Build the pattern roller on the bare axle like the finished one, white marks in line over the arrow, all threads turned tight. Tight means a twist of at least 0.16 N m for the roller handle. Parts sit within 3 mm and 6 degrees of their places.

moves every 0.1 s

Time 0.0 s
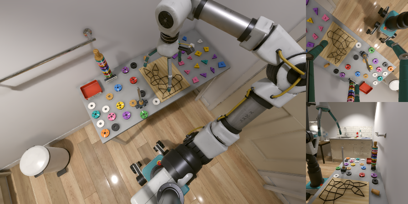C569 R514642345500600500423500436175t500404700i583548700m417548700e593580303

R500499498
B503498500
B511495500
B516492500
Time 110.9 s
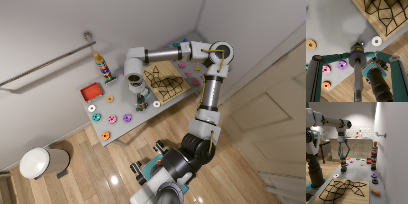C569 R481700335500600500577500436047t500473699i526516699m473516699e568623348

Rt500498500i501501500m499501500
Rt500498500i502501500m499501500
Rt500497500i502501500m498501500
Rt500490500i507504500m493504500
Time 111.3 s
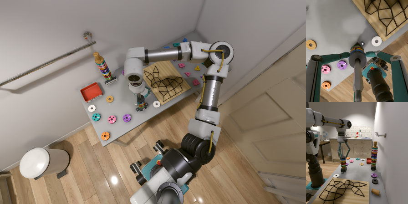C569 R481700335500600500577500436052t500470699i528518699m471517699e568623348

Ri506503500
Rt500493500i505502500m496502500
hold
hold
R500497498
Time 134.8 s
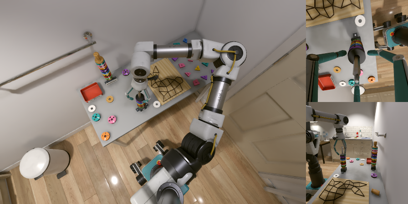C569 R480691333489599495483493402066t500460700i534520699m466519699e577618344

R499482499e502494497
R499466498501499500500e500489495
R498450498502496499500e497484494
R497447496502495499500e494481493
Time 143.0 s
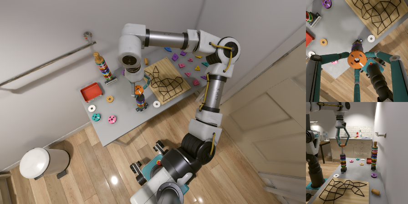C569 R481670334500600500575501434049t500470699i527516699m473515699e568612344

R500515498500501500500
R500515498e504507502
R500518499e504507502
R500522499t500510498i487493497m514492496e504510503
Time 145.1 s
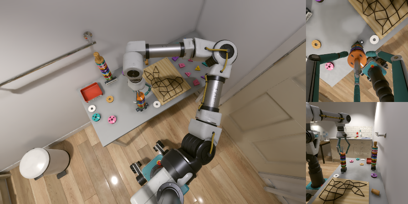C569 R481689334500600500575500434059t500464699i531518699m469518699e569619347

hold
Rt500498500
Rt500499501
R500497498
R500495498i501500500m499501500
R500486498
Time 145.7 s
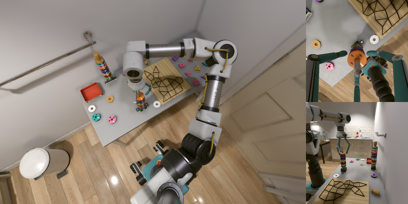C569 R481689334500600500575500434063t500462700i532519699m468519699e569619346

R499476498500499500500
R498460498500497500500
R496450498500495500500
R486451498500494500500e486480495
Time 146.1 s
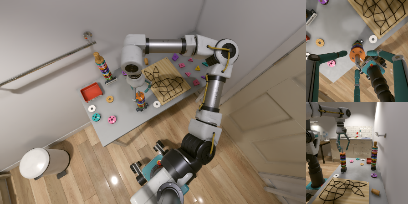C569 R481678334500600500577500436064t500462700i533519699m467519699e568615345

R474459497500493500500e474478496
R453471497500492500500
R436481496500490500500
R424492495500490500500
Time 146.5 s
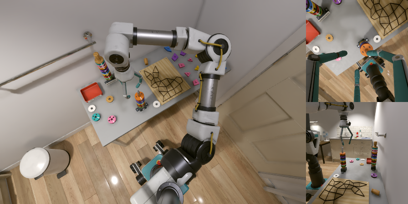C569 R467667334500600500582500443064t500462700i533519699m467519699e554608345

R420501495501491500500
R420509495501494500500e425497492
R421516495
R423524495
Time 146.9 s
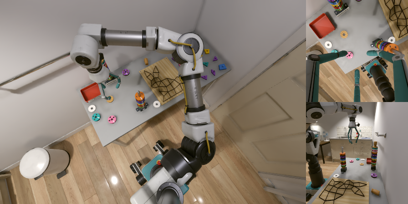C569 R442669333501600500587499450064t500462700i533519699m467519699e529606342

R425530496
R429537496
R433543496
R438550496
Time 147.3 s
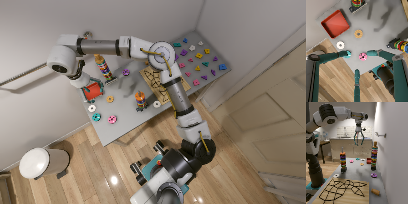C569 R418681332501600500587499450064t500462700i533519699m467519699e506612337

R443556496
R451563497
R459568497
R469572498
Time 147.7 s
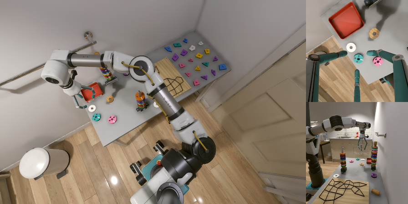C569 R400701331501600500587499450064t500462700i533519699m467519699e489625332

R478572498e477540492
R487561498e486532495
R494545498e492525498
R498525498
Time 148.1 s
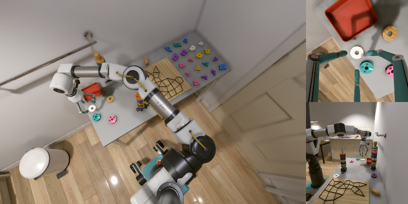C569 R395723331501600500587499450064t500462700i533519699m467519699e483637330

hold
hold
hold
hold
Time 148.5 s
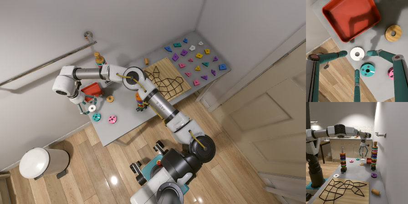C569 R394726331500600500587500450064t500462700i533519699m467519699e483638330

R501510499
R501520500
R501528500
R501526500
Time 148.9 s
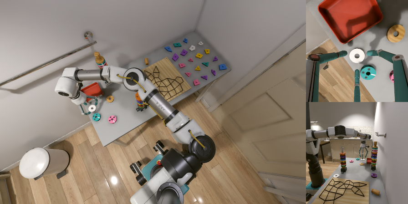C569 R394731331500600500587500450064t500462700i533519699m467519699e483641331

R501520499
R501513498
R500507498
hold
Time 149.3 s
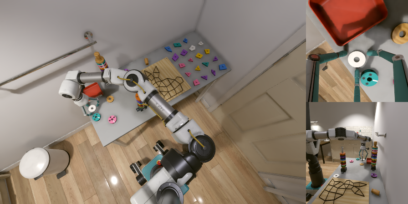C569 R395737331500600500587500450064t500462700i533519699m467519699e482645331

hold
hold
Rt500505500i496498501m504497501
Ri492495501m508495501
Rt500505500i496498500m504498500
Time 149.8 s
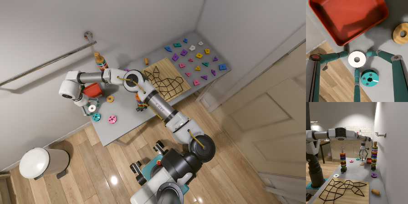C569 R394737331500600500587500450056t500466700i530517700m470517700e482645331

Rt500505500i495497500m505497500
Rt500506499i494497499m506496499
Rt500513497i484491496m516491496
Rt500518494i476486492m524486492
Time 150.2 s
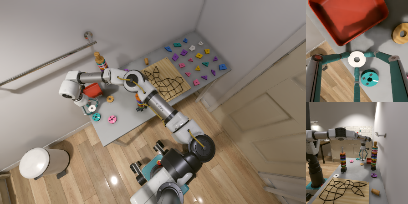C569 R395737331500600500587500450046t500471699i525515699m475515699e482645331

Rt500516496i479488493m521488493
R500494499t500513497i481489494m519489494
R501484499t500512497
R502466499500501500500i482490494m518490494
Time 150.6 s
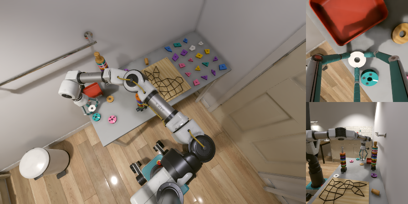C569 R395736331500600500587500450044t500472698i525514699m475514699e483644331

R504446499500502500500t500512497
R508430499500504500500
R513422499500506500500i481489494m519490494
R520421499500508500500
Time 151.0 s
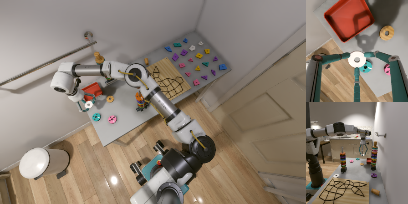C569 R397716331500600500585500447044t500472698i525514699m475514699e486633332

R527422500500509500500e526456506
R535425500500510500500
R543429500500511499500
R551436500499512499500
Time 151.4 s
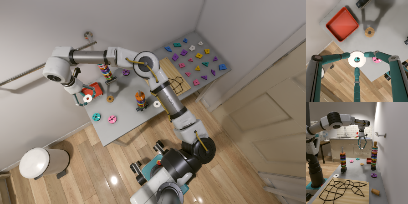C569 R407691332499600501578501438044t500472698i525514699m475514699e497618335

R557443501499512499500
R564451501499512499500
R570458501500511499500i480490494m520490494
R574467501500511499500e570482513
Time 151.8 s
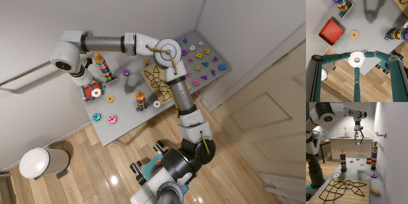C569 R427673333499600500569501427044t500472698i525514699m475514699e517608340

R577474501500511499500e573487511
R579482501499511499500e575493509
R580488501499511499500e576503509
R580495501499510499500e577508506
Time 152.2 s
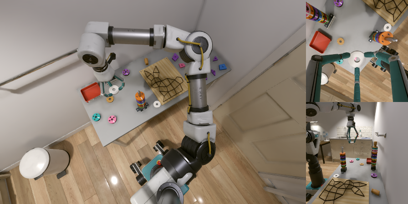C569 R453666334499600500559501419044t500472698i525514699m475515699e542604343

R579500501500509499500
R570504501500507499500
R555505500500505499500
R535505499
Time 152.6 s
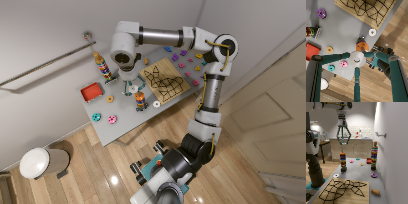C569 R477667334499600500551501414044t500472698i525514699m475515699e565609343

hold
R506500498
hold
hold
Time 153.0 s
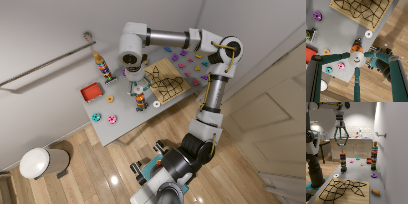C569 R481668334500600500550500414044t500472698i525514699m475515699e569610343

hold
R498504499500500499500
R498509499
R498513499
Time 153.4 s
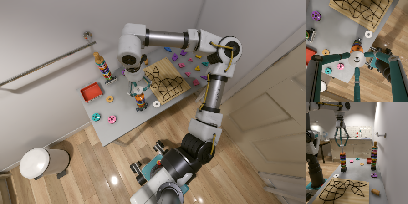C569 R481670334500600500550500414044t500472698i525514699m475515699e568610343

R499513498i479491494
R500513498
R500514498
R500516498
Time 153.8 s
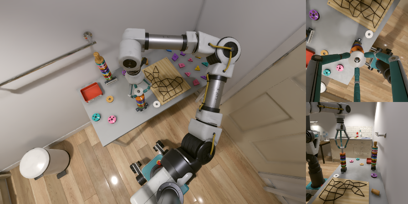C569 R481675334501600500550499414044t500472698i524515699m475515699e568612344

R500519499
R500522498e504509503
R500524498e504509503
R500522499
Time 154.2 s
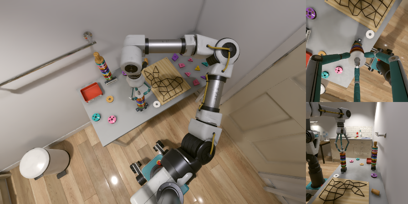C569 R481683334501600500550499414044t500472698i524515699m475515699e569615345

R500518499t500511498i480490494m520491494
R500511498
hold
hold
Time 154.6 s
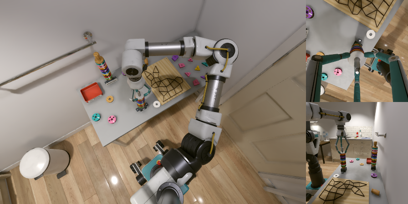C569 R481687334501600500550499414044t500472699i525514699m475515699e569617346

Rt500510498i481491494m519492494
Ri482492495m518492495
hold
Rt500505499i491496498m509496498
Rt500501500i499500500m501500500
R500498499t500499500i501500500m499500500
Rt500498500i501501500m499501500
Rt500498500i501501500m499501500
Rt500497500i502501500m498501500
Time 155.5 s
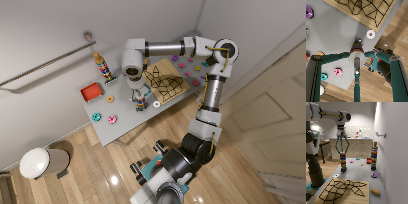C569 R481687334500600500550500414049t500470699i527516699m473516699e569617346

Rt500492500i507504500m493504500
Rt500492500i507504500
hold
Rm498501500
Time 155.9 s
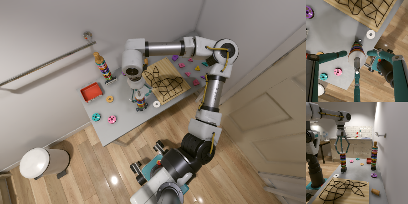C569 R481687334500600500550500414066t500461699i534520699m466520699e569617346

Rt500499500
R499498498
R499492498
R500482498500501500500
R499470498500502500500
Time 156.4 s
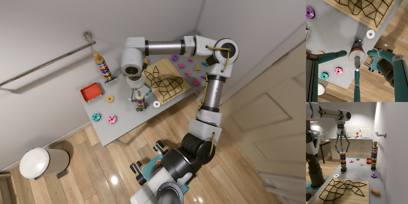C569 R481683334500600500550500413066t500461699i534520699m466520699e569616346

R498460498500505500500
R495460496500506500500e496483493
R491469495501505500500e493485495
R483484490501505500500e484487497
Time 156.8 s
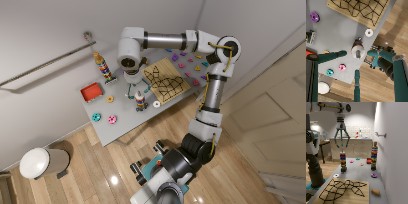C569 R479672334500600500545500411066t500461699i534520699m466520699e567611344

R472497485500507500500e473489500
R459510480500508500500
R448523476500509500500
R443535472500507500500
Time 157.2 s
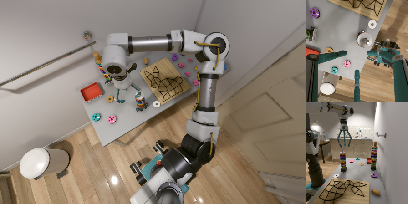C569 R465676327501600500537500407066t500461699i534520699m466520699e554607344

R443543472500505500500
R445549473e441509502
R448553475e443512500
R451556476
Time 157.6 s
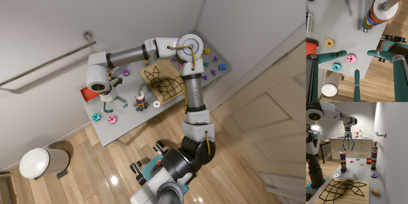C569 R448692319501600500534499406066t500461699i534520699m466520699e534608344

R455559478
R460563480
R466566482
R475561486
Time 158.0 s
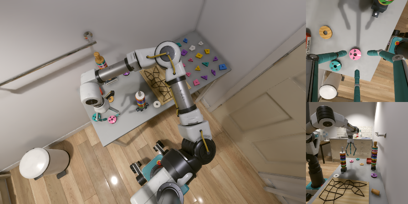C569 R435714313501600500534499406066t500461699i534520699m466520699e516616343

R484549491
R493532495
hold
hold
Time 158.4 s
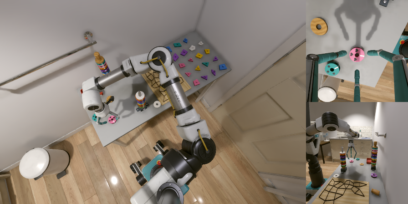C569 R432725311501600500534500406066t500461699i534520699m466520699e510623343

R500500499
hold
hold
R500510498
R500520497500499501500
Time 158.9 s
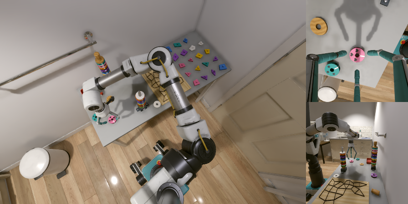C569 R432726311500600500534500406066t500461699i534520699m466520699e509623344

R500527497e494512501
R500526498e495511501
R500519499e494510500
R500514499
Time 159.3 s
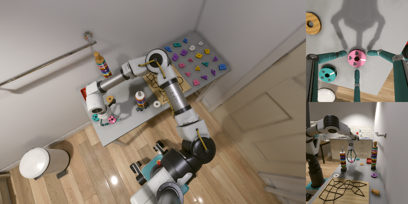C569 R432735311500600500534500406066t500461699i534520699m466520699e507627344

R500508499
hold
R500499498501500500500
hold
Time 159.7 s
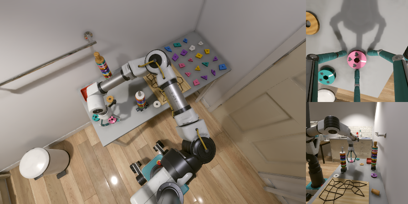C569 R432736311500600500534500406066t500461699i534520699m466520699e507628344

hold
R499499499
Rt500504501i496497500m504497500
hold
R500499499t500505500i496497500m504497500
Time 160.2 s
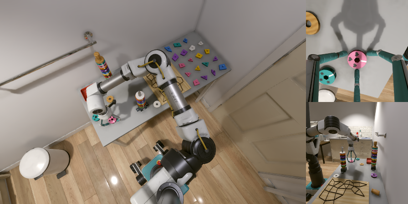C569 R432736311500600500534500406060t500464700i531518700m469518699e507628344

Rt500505500i496498500m504498500
Rt500505499i494497499m506497499
Rt500502500i498499500m502499500
Rt500505499i494496499m506497499
